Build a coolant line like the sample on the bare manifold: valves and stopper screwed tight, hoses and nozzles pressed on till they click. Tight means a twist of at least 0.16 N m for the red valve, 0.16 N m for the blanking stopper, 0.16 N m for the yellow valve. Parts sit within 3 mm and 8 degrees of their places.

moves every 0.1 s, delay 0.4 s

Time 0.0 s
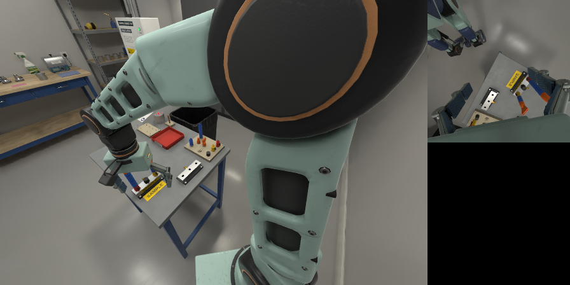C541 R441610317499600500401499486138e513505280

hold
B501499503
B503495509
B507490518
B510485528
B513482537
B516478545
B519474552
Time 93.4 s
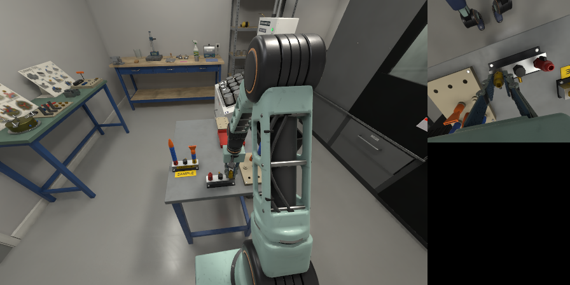C541 R520655365500600500400500506024e523516311

R501500500500558499500
R501500500500558499500
R501500500500557499500
R501500500500557499500
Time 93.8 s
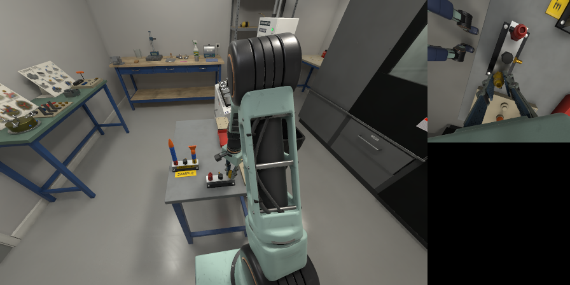C541 R520655365500600500440500580024e516517310

R501500500500557499500
R501500500500558499500
R501500500500556499500
R501500500500549499500
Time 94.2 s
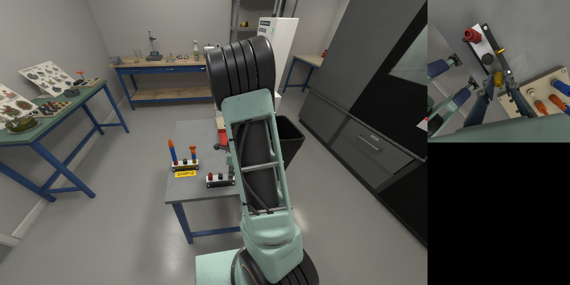C541 R520655365499600500523500597024e508518310

R501500500500538499500
R501500500500522499500
hold
hold
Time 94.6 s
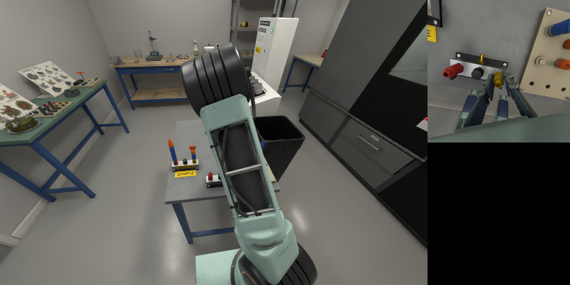C541 R520655365499600500589501546024e499521310

hold
R501500500500500499512
hold
hold
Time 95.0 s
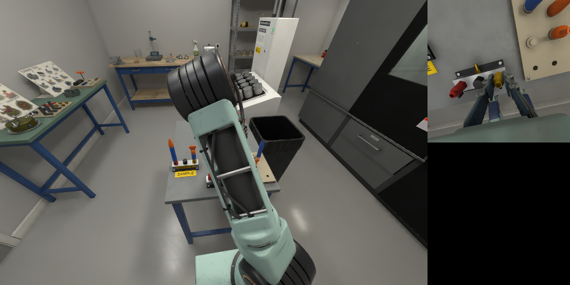C541 R520655365499600500599501511024e495523309

hold
R499493500500491500500
R499481500499476500500
R500477500499461500500
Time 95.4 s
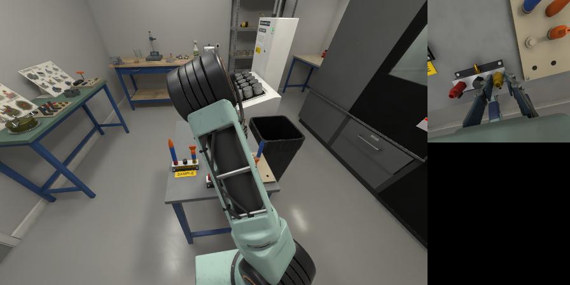C541 R520655365500600501599500511036e495523309

R500484500500450500500
R500492500500443500500
R500497500499442500500
R500498500499441500500
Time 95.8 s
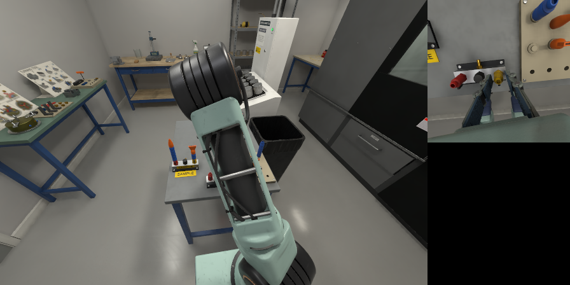C541 R520650365500600500594500534036e497520307

R500499500499441501500
R500499500500441501500
R500499500500441500500
R500499500500441500500
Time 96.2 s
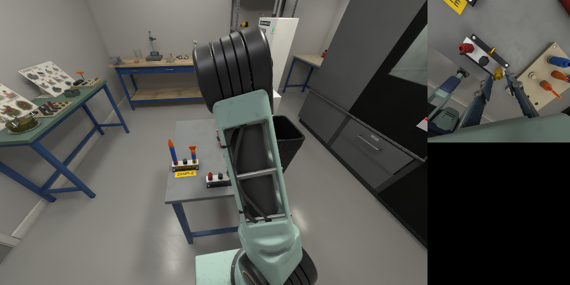C541 R520647365501600500536500593036e505516304

R500500500499441500500
R501500500499441500500
R500500500499440501500
R500500500500441501500
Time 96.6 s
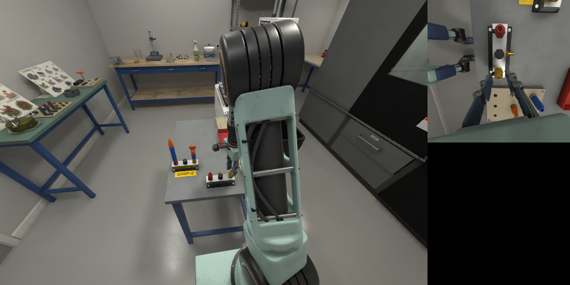C541 R520646365500600501441500581036e515513304

R500500500500441500500
R500500499500441500500
R500500500499442500500
R500500500499441500500
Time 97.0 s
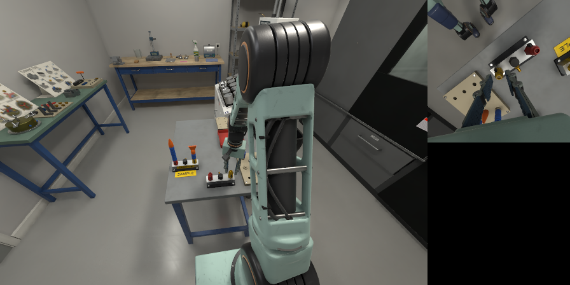C541 R521646365500600500401500515036e520513305

R500500500500440500500
R500500499500441500500
R500500500500442500500
R500501500499441500500
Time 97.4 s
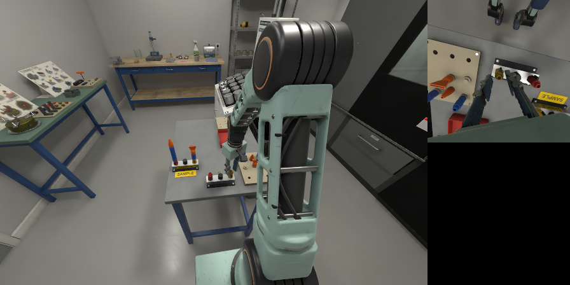C541 R521646365500600500434500425036e527513305

R500501500499440500500
R500501500500441501500
R500502500500441501500
R500504500500441500500
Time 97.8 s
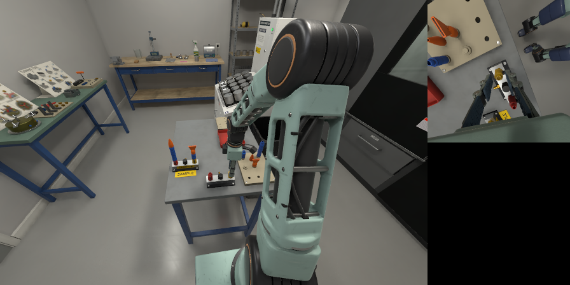C541 R521647365500600500506500400036e532513305

R500508500500442500500
R500514500500448500500
R500521500500461500500
R499519500500476500464
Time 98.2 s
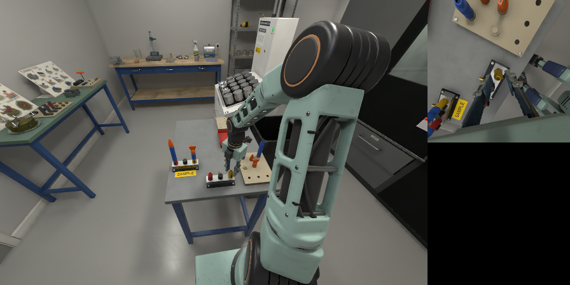C541 R521647365500600500581500442036e539514306

R499510500500490501500
hold
hold
hold
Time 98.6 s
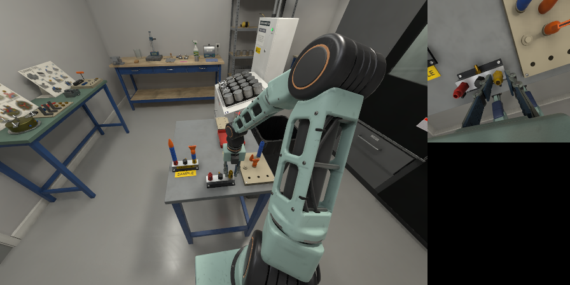C541 R521654365501600500600499507036e545518311

hold
R501499499500511500500
R501500499500530500500e486496498
R501500499500546500500
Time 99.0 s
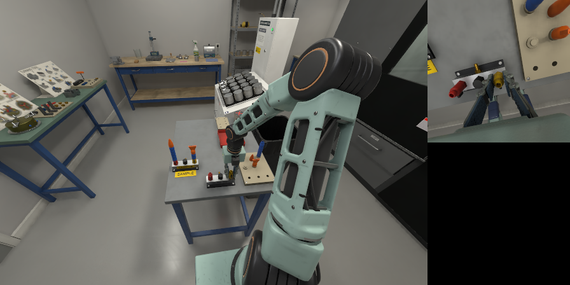C541 R521656365500600500599500512024e546519313

R501500500500554499500
R501500500500557499500
R501500500500558500500
R501500500500557500500
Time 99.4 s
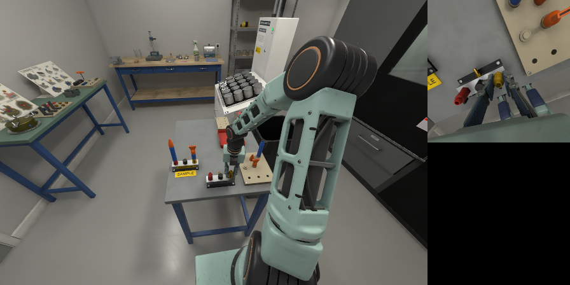C541 R521655365500600500596500472024e542518312

R501500500500557499500
R501500500500557499500
R501500500500558500500
R501500500500558500500
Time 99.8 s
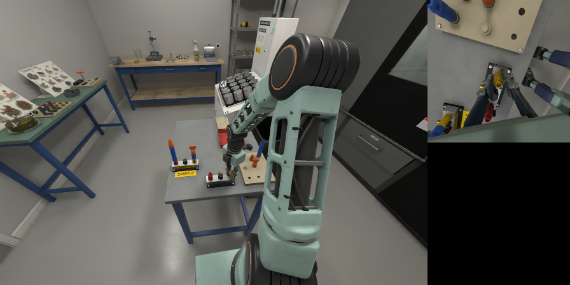C541 R521656365500600500542501409024e534517312

R501500500500557499500
R501500500500557499500
R501500500500557500500
R501500500500558500500
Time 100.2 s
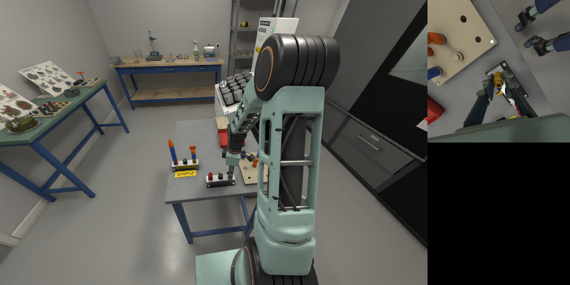C541 R521656365500600500467500405024e529516311

R501500500500558499500
R501500500500558499500
R501500500500557500500
R501500500500558499500
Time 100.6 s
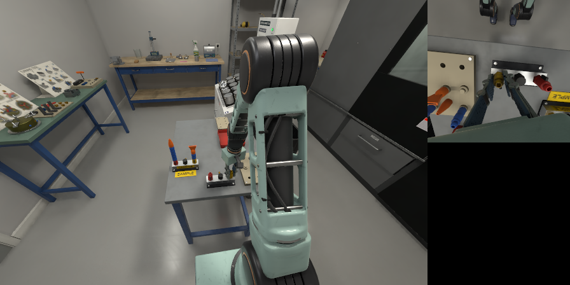C541 R521656365500600500407500463024e522516311

R501500500500558499500e477505499
R501500500500557499500
R501500500500556499500
R501500500500557499500
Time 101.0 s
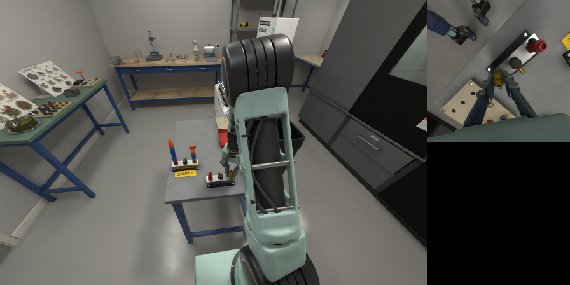C541 R520656365500600500418500557024e512517310

R501500500500558499500
R501500500500558499500
R501500500500557499500
R501500500500557499500
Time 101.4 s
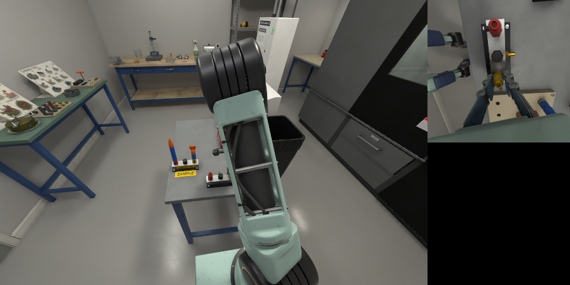C541 R520656365499600500479500598024e506519310

R501500500500557499500
R501500500500553499500
R501500500500545499500
R501500500500530499500
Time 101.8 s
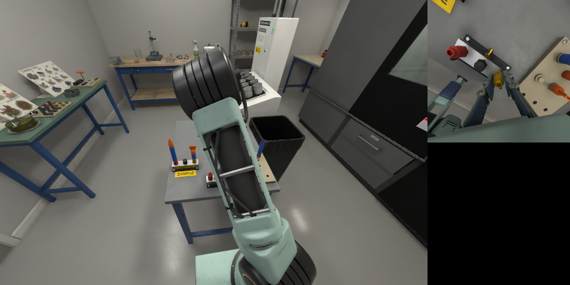C541 R520656365499600500561500579024e497522310

R501500500500513499500
R501500500500503499500
hold
hold
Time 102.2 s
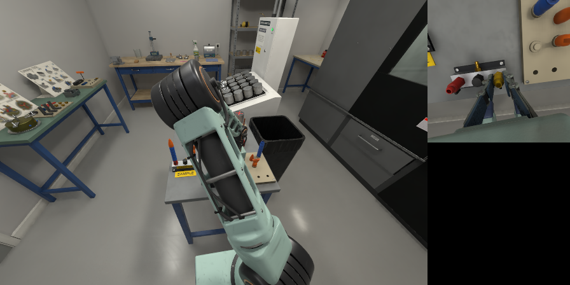C541 R520656365499600500598501518024e489526309

R501500500500499499512
hold
hold
hold
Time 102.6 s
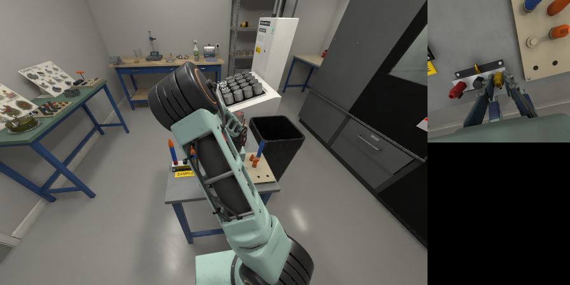C541 R520656365499600500599501511024e487527309

R500493500500492500500
R500481500499477500500e507488489
R500477499499461500500e514483487
R499483500499449500500e520482491
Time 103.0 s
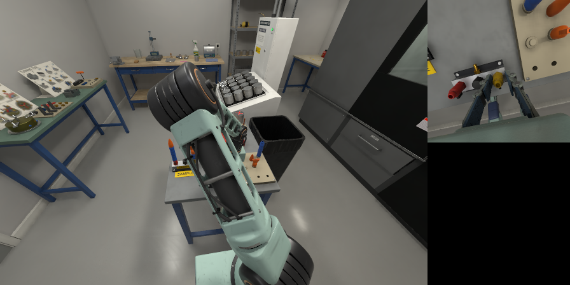C541 R520656365500600501599500512036e487527309

R500492501500443500500e523485496
R500497500500441501500e523489498
R500498499499441500500
R500498500499441500500
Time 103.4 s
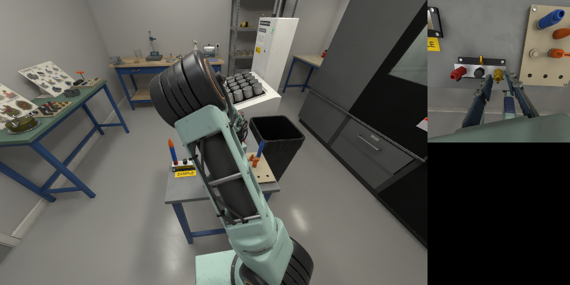C541 R520649365500600500586500551036e490523306

R500499501500440500500
R501500500500441501500
R500499500499442501500
R500499500499441500500
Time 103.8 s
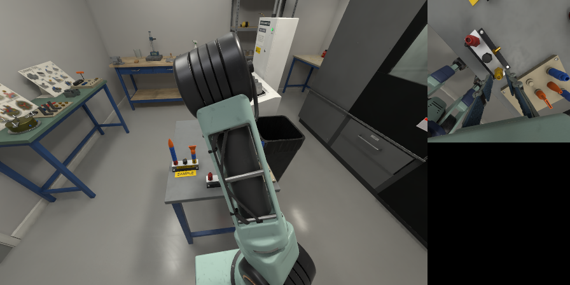C541 R520647365501600500515500599036e500518304

R500500500500440500500
R500500499500441500500
R500500500499442500500
R500500500499442500500
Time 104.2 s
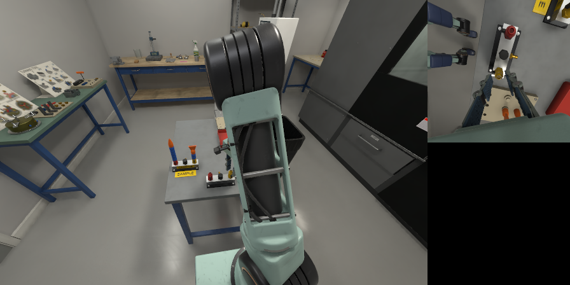C541 R520647365500600500432500573036e509515304

R500500500499441501500
R500500500500440501500
R500500500500441500500
R500500500500441500500e510499501
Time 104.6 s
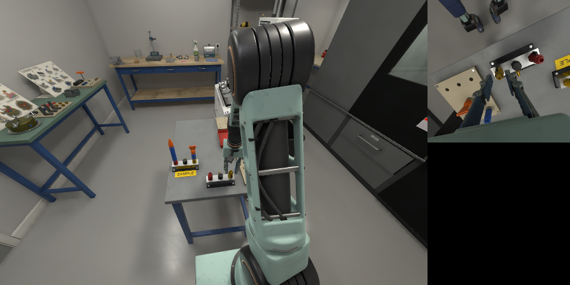C541 R521647365501600500400501494036e516513305

R500500500500441500500
R500501500500440500500
R500501500499441500500
R500501500499441500500
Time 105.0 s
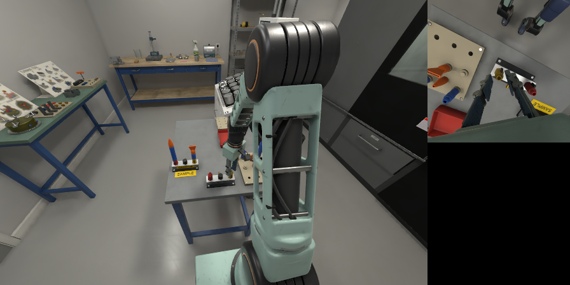C541 R521647365500600500452500412036e523513305

R500501500500441500500
R500501499500441501500
R500504500500441501500
R500508500500441500500
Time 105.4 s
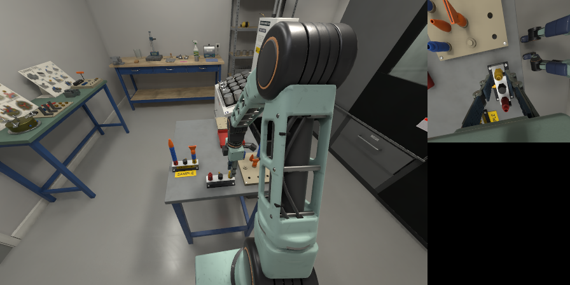C541 R521647365500600500538500408036e529513306

R500514500500448500500
R500521500500460500500
R500519500500476500464
R499509500500490500500e508506506
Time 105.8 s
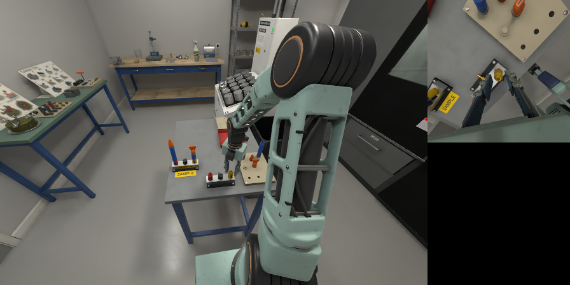C541 R521649365500600500596500471036e536514308

R500501499e505502501
Re501500500
hold
hold
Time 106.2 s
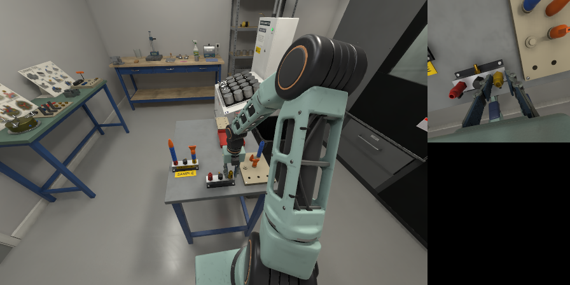C541 R521656365500600500599500512036e540518313

hold
hold
hold
hold
